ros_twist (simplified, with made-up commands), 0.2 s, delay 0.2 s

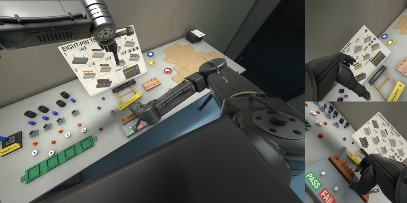R 385 -43 870, 8 3 -100, 94 34 8, 5, tips 14 26 90, 15 51 90, 5 37 62, -8 34 55, -18 33 50. L 566 -46 1121, 0 0 -100, -100 0 0, 81, tips 13 10 103, 18 -89 104, 3 -90 105, -11 -90 102, -24 -88 86. Base. Camera 116 -28 1435, 47 -21 -86, -40 -92 0

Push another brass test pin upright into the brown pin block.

right_twist: {linear: {x: 0.000, y: 0.001, z: -0.008}, angular: {x: 0.00, y: 0.00, z: 0.00}}
right_gripper: {position: 0.006}
right_thumb: {thumb_x: 0.000, thumb_y: 0.000, thumb_z: 0.000}
right_index: {index_x: -0.003, index_y: 0.007, index_z: 0.008}
right_middle: {middle_x: 0.000, middle_y: 0.000, middle_z: 0.000}
right_ring: {ring_x: 0.000, ring_y: 0.000, ring_z: 0.000}
right_little: {little_x: 0.000, little_y: 0.000, little_z: 0.000}
left_twist: {linear: {x: 0.000, y: 0.000, z: 0.000}, angular: {x: 0.00, y: 0.00, z: 0.00}}
left_gripper: {position: 0.081}
left_thumb: {thumb_x: 0.000, thumb_y: 0.000, thumb_z: 0.000}
left_index: {index_x: 0.000, index_y: 0.000, index_z: 0.000}
left_middle: {middle_x: 0.000, middle_y: 0.000, middle_z: 0.000}
left_ring: {ring_x: 0.000, ring_y: 0.000, ring_z: 0.000}
left_little: {little_x: 0.000, little_y: 0.000, little_z: 0.000}
cmd_vel: {linear: {x: 0.000, y: 0.000}, angular: {z: 0.00}}
